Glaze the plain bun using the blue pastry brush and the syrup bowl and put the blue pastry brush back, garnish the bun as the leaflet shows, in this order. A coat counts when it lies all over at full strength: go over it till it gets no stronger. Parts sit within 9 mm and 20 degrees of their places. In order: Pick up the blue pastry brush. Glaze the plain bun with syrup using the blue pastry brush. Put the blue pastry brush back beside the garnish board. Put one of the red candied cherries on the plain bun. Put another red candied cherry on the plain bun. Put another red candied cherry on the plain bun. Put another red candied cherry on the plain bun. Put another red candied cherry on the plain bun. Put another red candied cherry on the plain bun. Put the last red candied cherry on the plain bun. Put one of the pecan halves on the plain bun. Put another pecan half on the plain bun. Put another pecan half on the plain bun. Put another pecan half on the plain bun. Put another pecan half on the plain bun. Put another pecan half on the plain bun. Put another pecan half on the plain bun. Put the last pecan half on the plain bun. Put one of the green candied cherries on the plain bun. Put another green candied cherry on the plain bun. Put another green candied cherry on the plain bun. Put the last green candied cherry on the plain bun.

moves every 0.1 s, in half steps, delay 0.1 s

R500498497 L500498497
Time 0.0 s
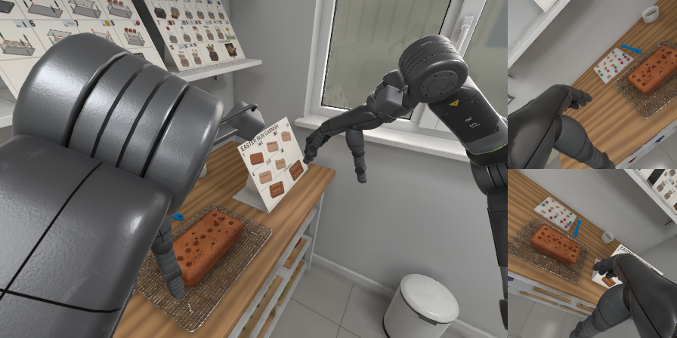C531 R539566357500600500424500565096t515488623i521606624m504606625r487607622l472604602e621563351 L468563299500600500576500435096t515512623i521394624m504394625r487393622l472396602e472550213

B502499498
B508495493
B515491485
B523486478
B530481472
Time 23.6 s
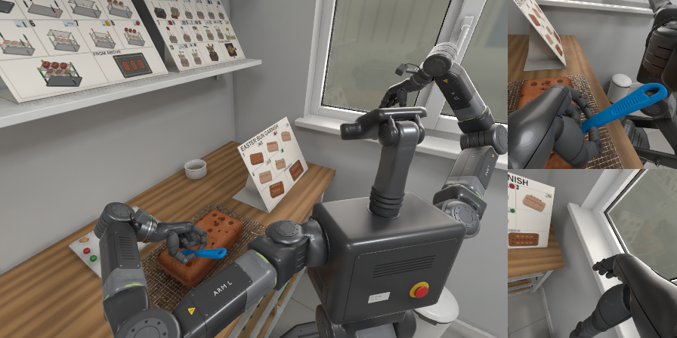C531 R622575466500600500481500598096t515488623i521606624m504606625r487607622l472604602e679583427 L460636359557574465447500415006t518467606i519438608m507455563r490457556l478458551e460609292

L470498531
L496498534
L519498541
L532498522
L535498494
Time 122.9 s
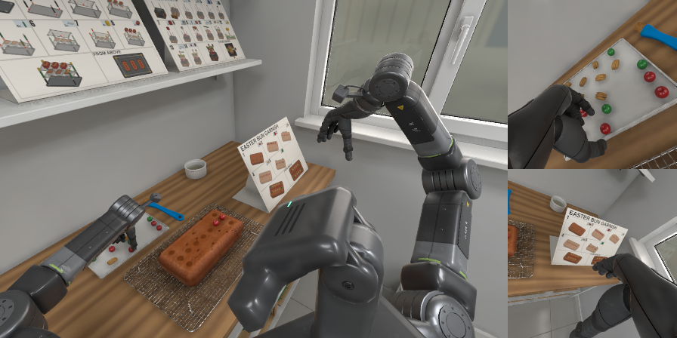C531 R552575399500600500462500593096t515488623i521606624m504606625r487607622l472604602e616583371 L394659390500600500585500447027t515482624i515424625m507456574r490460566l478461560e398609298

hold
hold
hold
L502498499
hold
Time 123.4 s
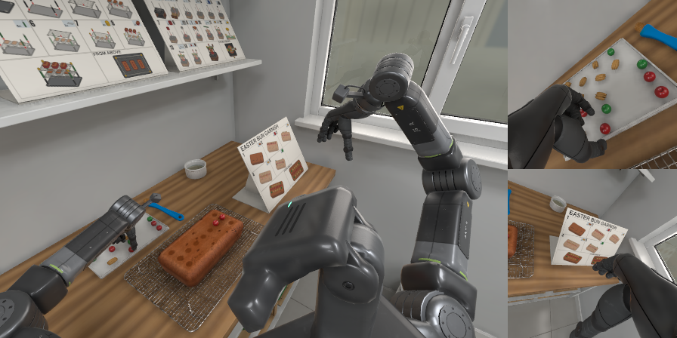C531 R553575399500600500462500593096t515488623i521606624m504606625r487607622l472604602e616583371 L394659390500600500585500447027t515482624i515424625m507456574r490460566l478461560e398609298

hold
hold
L502516499500486500500t500494500i500506500e506500517
L503532501500474500500t500489500i500511500
L501534502500478500500t500488500i500512500
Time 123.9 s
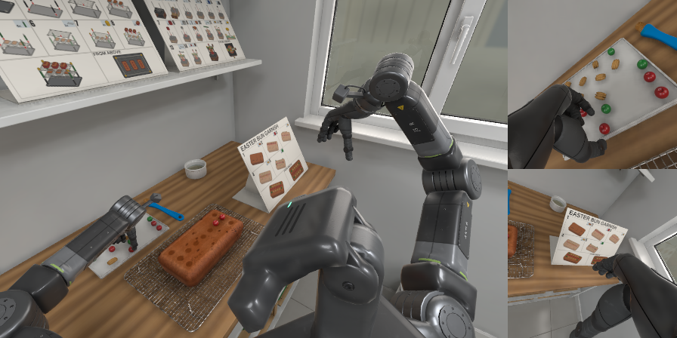C531 R553575399500600500462500593096t515488623i521606624m504606625r487607622l472604602e616583371 L394661390500600500587500450026t515481624i515425625m507456574r490460566l478461560e399609299

L500520500t500498500i500503500
L500510496t501495499i501506499m500500499r500500499l500500499
Lt500499500i500503500m500500501r500499500l501500500
Li500503499
Lt500495499i500506499m500500499r500500499l500500499
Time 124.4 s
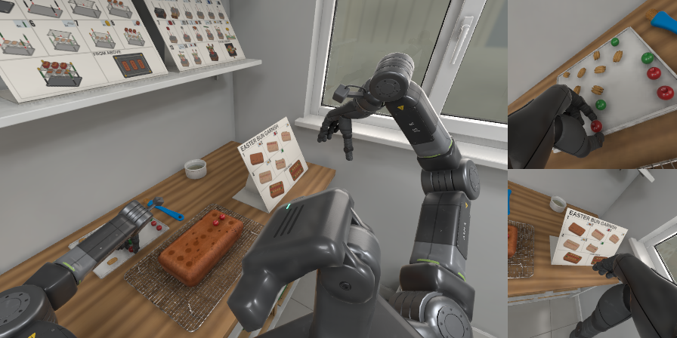C531 R553575399500600500462500593096t515488623i521606624m504606625r487607622l472604602e615583371 L394666390500600500591500459010t515471624i516436625m507456573r490460566l478461559e400611302

Li501505498m500500497r500500497l500500497
Lt501493498i501506499
Lm500500497r500500497l501499497
Lt501493499i501506499m500500497r500500497
L500488500t501492498i501508498m500500497l500499498
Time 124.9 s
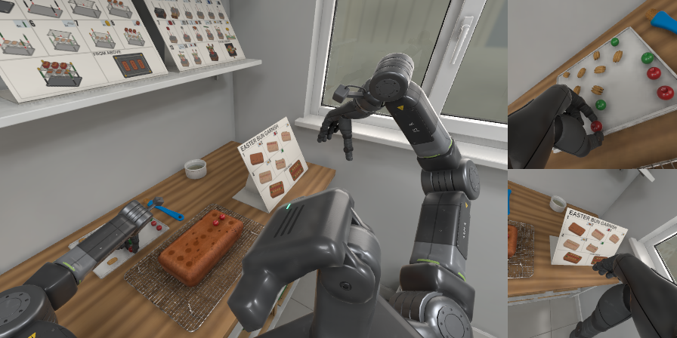C531 R553575399500600500462500593096t515488623i521606624m504606625r487607622l472604602e615583371 L394666390500600500591500459007t515469624i516438625m507456571r490460563l479461556e400611302

L500472500t501491498i501509497m500500497r500500497l500500498
L501444497t501489497i501510497m500500497l500500498
L503422497m500500497r500499497l500499498
L508402498m500500497l500499498e507454501
L522398501i502510497m500500497r500499498
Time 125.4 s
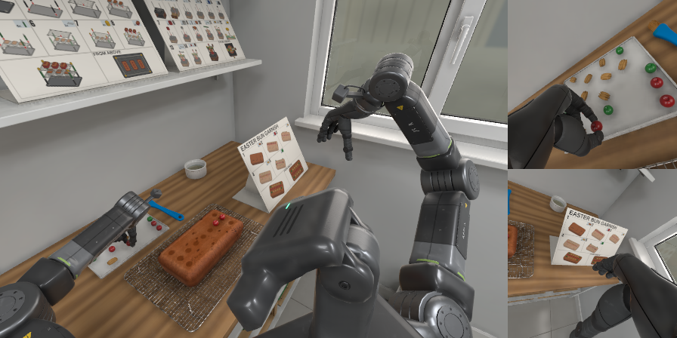C531 R552575399500600500462500593096t515488623i521606624m504606625r487607622l472604602e615583371 L394656390500600500591500459006t515468624i516439625m507456566r490459559l479460553e400608301

L552410502500504500500
L579436505498506501500
L600464507498506501500m500499499r500499499l500499499
L610486509500506500500e529480539
L613496507500506500500
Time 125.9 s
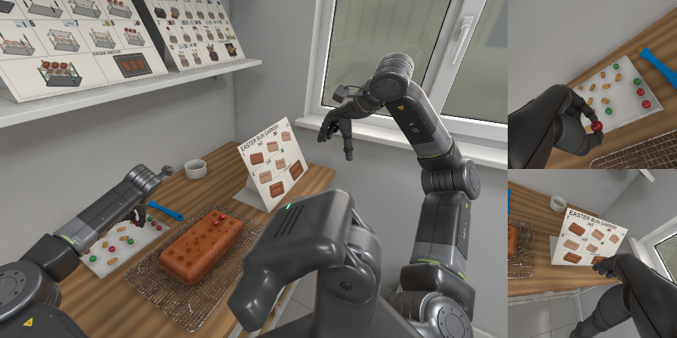C531 R553575399500600500462500593096t515488623i521606624m504606625r487607622l472604602e615583371 L409637391500600500590500456006t515468624i516439625m507456563r490458557l478459551e404598306

L613496507500506500500
L611500506499506498500
L612498508499506498500
L612498508500506500500e549488550
L609500507500506500500e556484549
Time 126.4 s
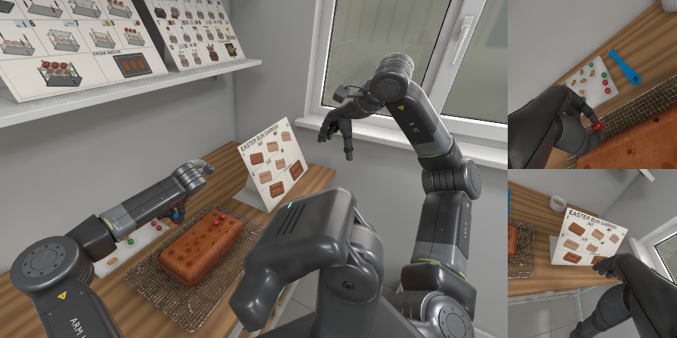C531 R553575399500600500462500593096t515488623i521606624m504606625r487607622l472604602e616583371 L439637394500600500587500451006t515468624i516439625m507455563r490458556l478458551e414596318

L597508504500506500500e551478538
L576518502e545480530
L544528500499502498500
L515522500
L501516497
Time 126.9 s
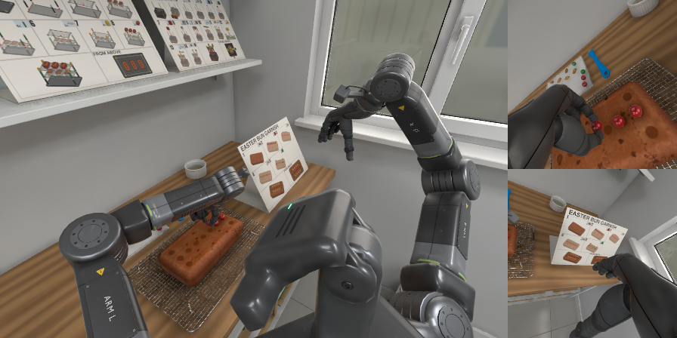C531 R553575399500600500462500593096t515488623i521606624m504606625r487607622l472604602e615583371 L462640396499600500585500448006t515468624i516439625m507455563r490458556l478458551e426592327

hold
hold
L499498498
hold
hold
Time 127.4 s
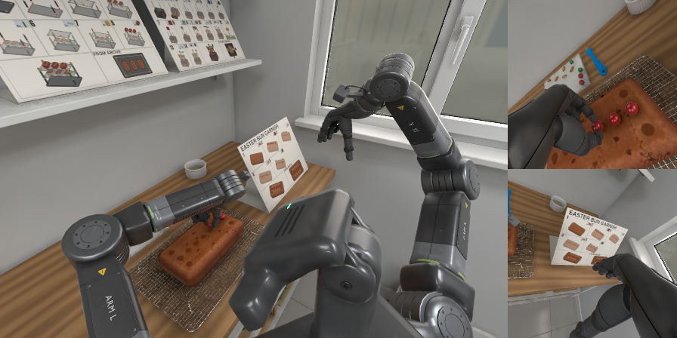C531 R553575399500600500462500593096t515488623i521606624m504606625r487607622l472604602e615583371 L462643395500600500585500448006t515468624i516439625m507455563r490458556l478458551e426593328

hold
L494498496
hold
hold
hold
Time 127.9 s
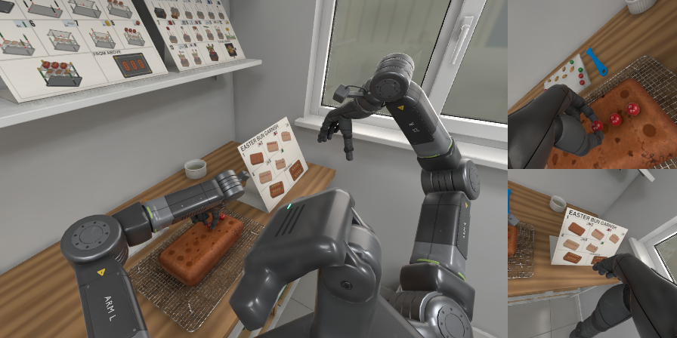C531 R553575399500600500462500593096t515488623i521606624m504606625r487607622l472604602e615583371 L461643395500600500585500448006t515468624i516439625m507455563r490458556l478458551e425593328

L501508497
L501516497
L499518498
L499512498
hold
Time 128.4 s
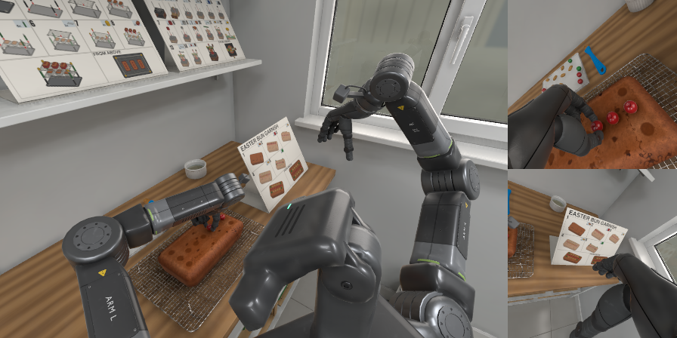C531 R553575399500600500462500593096t515488623i521606624m504606625r487607622l472604602e615583371 L461646396500600500585500448006t515468624i516439625m507455563r490458556l478458551e425595328

L498498496503500501500
hold
hold
L499498498t502490498r499499499
hold
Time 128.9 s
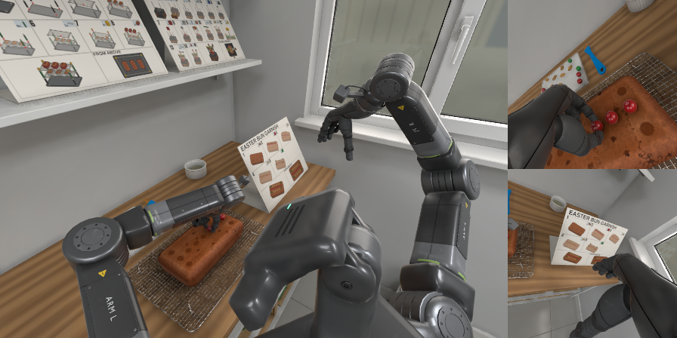C531 R553575399500600500462500593096t515488623i521606624m504606625r487607622l472604602e615583371 L461647395500600501585501448006t515468624i516439625m507455563r490458556l478458551e425595328

hold
L501498497
Lt501491497i500509497
Lt501492498i500508498
Lt501493498
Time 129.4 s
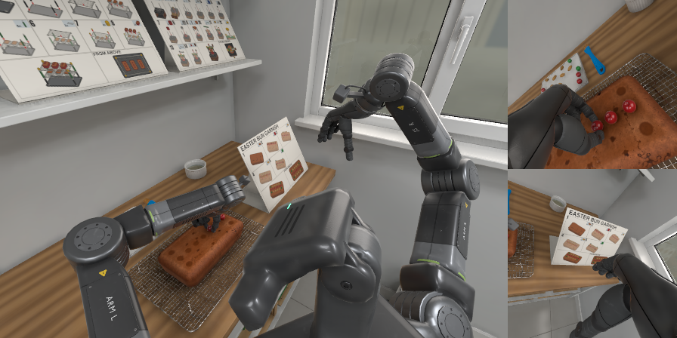C531 R553575399500600500462500593096t515488623i521606624m504606625r487607622l472604602e615583371 L462647396500600501585501448006t516468624i516439625m507455563r489457556l478458551e425595328

hold
Lt500494498i501507498
Lt500497499i501504499
L498496496t500499500i500500499
Lt500501500i500499500
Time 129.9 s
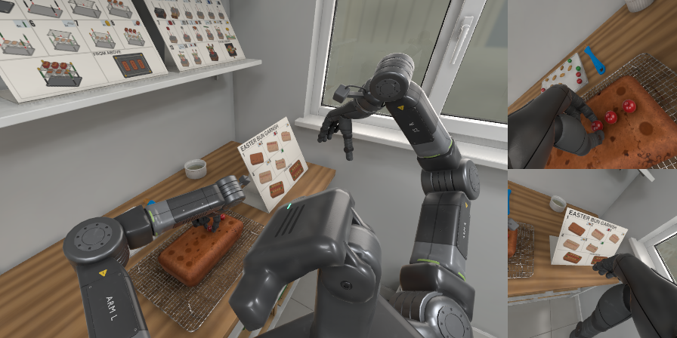C531 R553575399500600500462500593096t515488623i521606624m504606625r487607622l472604602e615583371 L462647396500600501585501448007t516469624i515439625m507455563r489457556l478458551e425595328

Lt500501500i499498500
L501496497t500502500i500498500
L501494497t500503500i500498500
L499484498t500508500i500492500m500501504r500501504l500501503
L499472498t500511500i500488500
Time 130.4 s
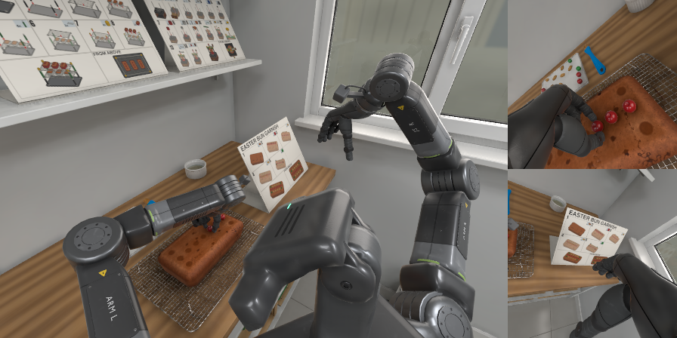C531 R553575399500600500462500593096t515488623i521606624m504606625r487607622l472604602e615583371 L462646395500600501585501448011t516471624i515436625m507455563r489457556l478458551e425595328

L483462497t499509500m499502508r500502507l501502506
L455458494m499501507r500500504l501501503
L425464491m500500506r500499503e461484463
L403480490m500499503r500500502l500500502e451494452
L394494490r500500502e449504451
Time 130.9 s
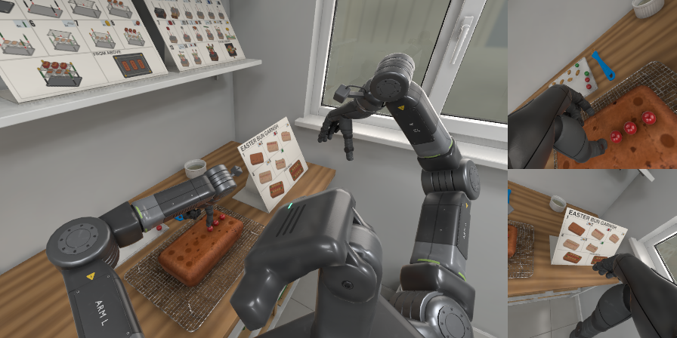C531 R553575399500600500462500593096t515488623i521606624m504606625r487607622l472604602e615583371 L454637395500600501585501448027t515482624i515424625m506457572r490458563l478460556e421592323

L391498489m500500501e451510450
L392496490500502500500r500501501l501500501
L391498489
L391498489500500500500r500501501l501500501
L392498490l500501501e470512459
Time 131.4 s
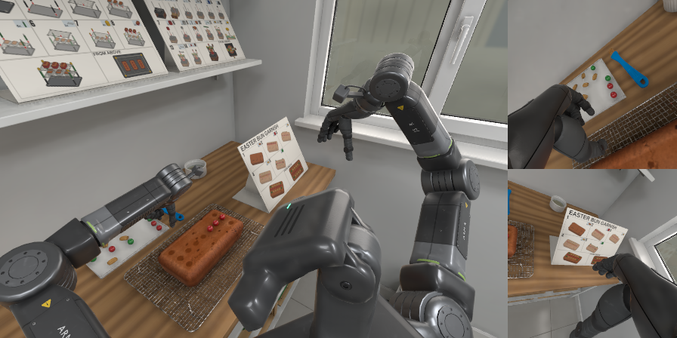C531 R553575399500600500462500593096t515488623i521606624m504606625r487607622l472604602e615583371 L425637393500600500585500447027t515482624i515424625m506457574r490459565l479460558e408594310

L392500490r500500501e474506459
L391500489
L393504488500500500500
L396510489
L396518491
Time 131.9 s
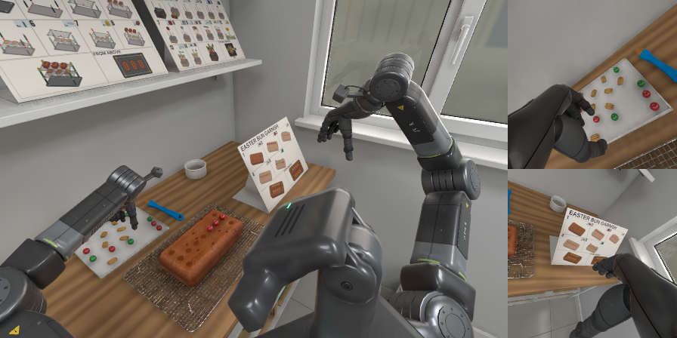C531 R553575399500600500462500593096t515488623i521606624m504606625r487607622l472604602e615583371 L396638390501600500585499447027t515482624i515424625m506457574r490460566l478461559e401597300

L398526490
L401538491e491522491
L405546491e494520496
L414552491
L421558492
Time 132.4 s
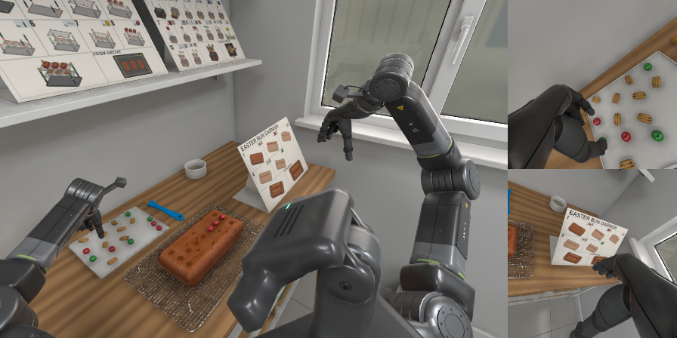C531 R552575399500600500462500593096t515488623i521606624m504606625r487607622l472604602e615583371 L370646388501600499585499447027t515482624i515424625m506457574r490460566l478461559e398603296

L442554494
L470544496
L491528500
hold
hold
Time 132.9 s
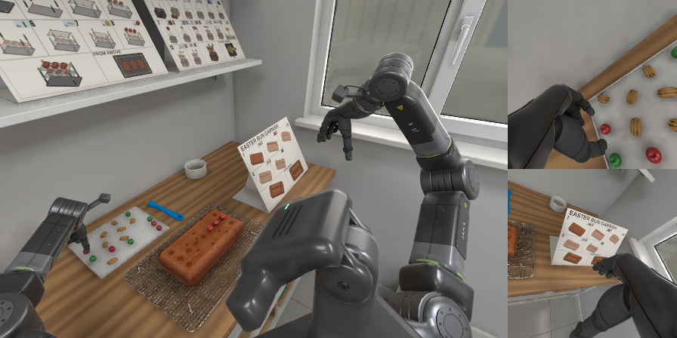C531 R552575399500600500462500593096t515488623i521606624m504606625r487607622l472604602e615583371 L356659387501600500585499447027t515482624i515424625m506457574r490460566l478461559e398610297

hold
hold
L501498497
hold
hold
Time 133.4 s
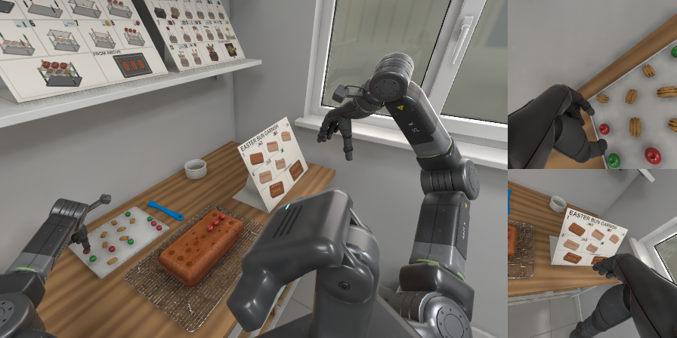C531 R552575399500600500462500593096t515488623i521606624m504606625r487607622l472604602e615583371 L357660388500600500585500447027t515482624i515424625m506457574r490460566l478461559e398610297

L504496498
hold
hold
hold
L502516499t500494500i500505500
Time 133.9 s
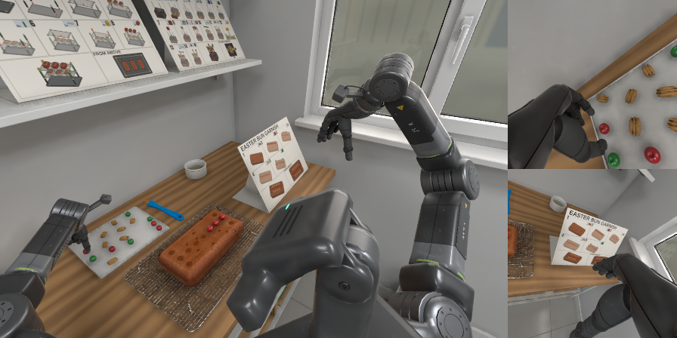C531 R552575399500600500462500593096t515488623i521606624m504606625r487607622l472604602e615583371 L357659388500600500585500447027t515482624i515424625m506457574r490460566l478461559e398610297

L500534500t500489500i500511500
L500534500t500488500i500512500
L502522499t500495500i500506500
L502508499t500495499i500505499m500500499r500500499l501500499
Lt500499500i500502500m499500500r501500500l501500500
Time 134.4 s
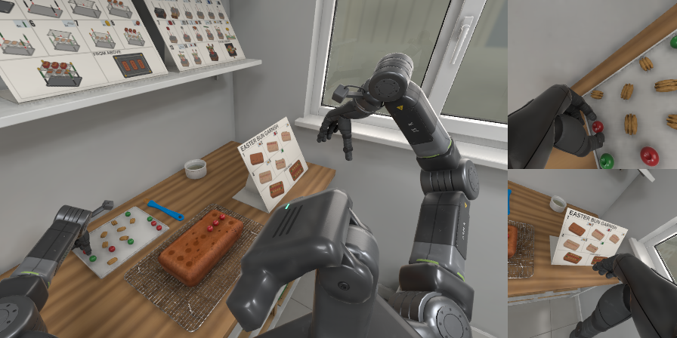C531 R552575399500600500462500593096t515488623i521606624m504606625r487607622l472604602e615583371 L357666388500600500585499447011t515471625i515435625m506457574r490460566l478461559e398613298

Li500501500
Lt500496499i500505499m500500499r500500499
Lt500490497i501510497m501500497r499500497l500500498
Lt501489497i502512497
Lm500500497r500500497l501500497
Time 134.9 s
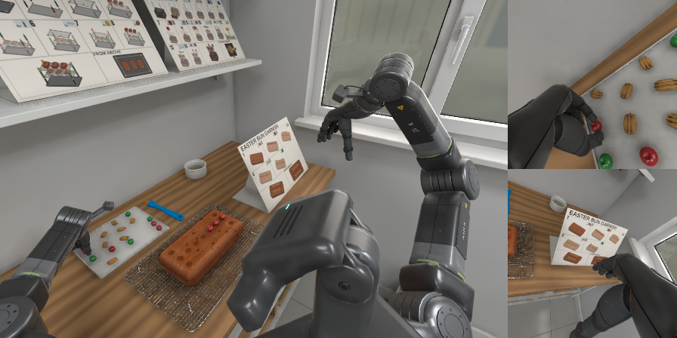C531 R552575399500600500462500593096t515488623i521606624m504606625r487607622l472604602e615583371 L357666388500600500585500447006t515468624i515437625m506457572r490460565l479461559e398613298

L503496497m500500497r500500497l501499497
L504488498m500500497
L504472498t501490497m500500497r500500497l500500498
L509448500m500500497l500500498e503472501
L522428499m500500497r500499497l500500498
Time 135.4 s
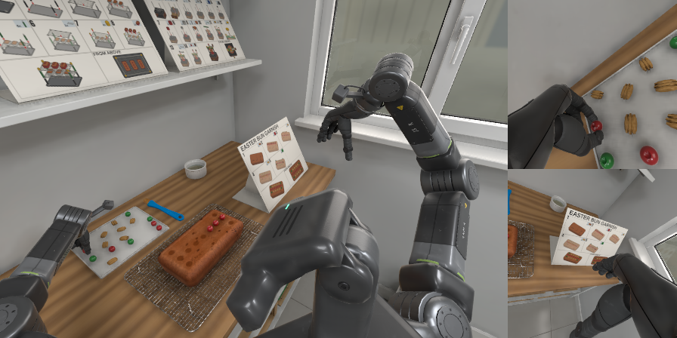C531 R552575399500600500462500593096t515488623i521606624m504606625r487607622l472604602e615583371 L357664388500600500585499447005t515468624i516439625m507457568r490460560l479460555e398612297

L552424498
L581434498498500501500m500499498r500499498l500499498
L597442499
L601446500
L602450501m500499499r500499499l500499499e509468505
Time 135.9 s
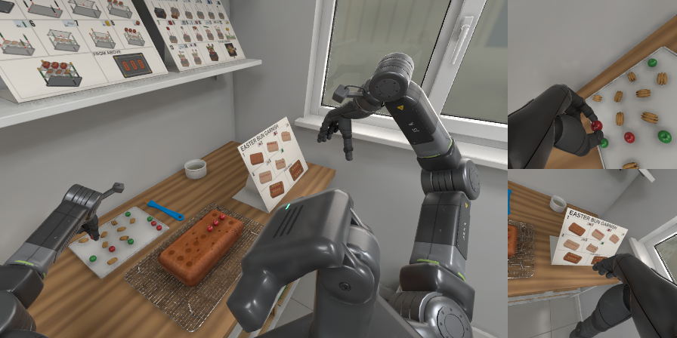C531 R552575399500600500462500593096t515488623i521606624m504606625r487607622l472604602e615583371 L372647388500600500585500447005t515468624i516439625m507456564r490459557l478460552e398604295

L606456501
L610466500
L612478499
L613484501
L613492501e520482535
